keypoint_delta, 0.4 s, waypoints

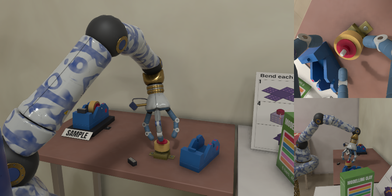R 49 374 790, 13 92 -36, 14 34 93, 73, tips 0 -45 145, 38 22 145, -39 23 146. Base. Camera 449, 0 29 96, 100 0 0

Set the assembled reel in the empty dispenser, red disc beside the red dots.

R473519531568425455524491439t500496501i505503502m497502501 B500500500
